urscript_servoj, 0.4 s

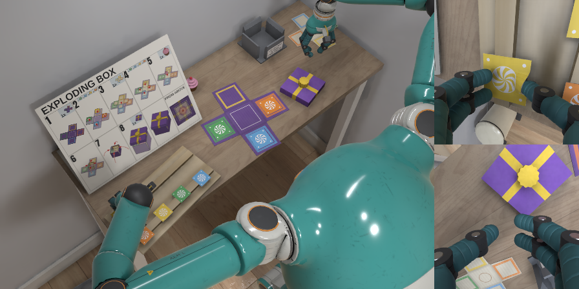R joints 139 82 -119 97 112 -74 -31, 523 -332 910, -1 0 -100, 43 90 -1, 16, tips 0 -17 145, 12 16 146, -12 16 146. L joints 108 118 -104 136 -114 53 -115, 404 424 824, 36 10 -93, -90 -22 -37, 30, tips 0 24 145, 12 -23 147, -12 -23 147. Torso joints 388. Base. Camera -162 503 2021, 43 -29 -85, -56 -83 0
servoj([2.4252, 1.4346, -2.0710, 1.6957, 1.9606, -1.2937, -0.5365]) # right
rq_move(223) # right
set_thumb([0.000, -0.017, 0.145]) # right
set_index([0.012, 0.016, 0.146]) # right
set_middle([-0.012, 0.016, 0.146]) # right
servoj([1.8762, 2.0624, -1.8115, 2.3657, -1.9959, 0.9235, -2.0026]) # left
rq_move(194) # left
set_thumb([0.000, 0.024, 0.145]) # left
set_index([0.012, -0.023, 0.147]) # left
set_middle([-0.012, -0.023, 0.147]) # left
set_torso([0.388])
set_base([0.000, 0.000, 0.0000])

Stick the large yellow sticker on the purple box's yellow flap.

rq_move(222) # right
set_thumb([0.000, -0.018, 0.146]) # right
set_index([0.012, 0.016, 0.147]) # right
set_middle([-0.012, 0.015, 0.147]) # right
servoj([1.8782, 2.0609, -1.8081, 2.3616, -1.9898, 0.9250, -2.0080]) # left
rq_move(195) # left
set_thumb([0.000, 0.024, 0.146]) # left
set_base([0.000, 0.000, 0.0001])
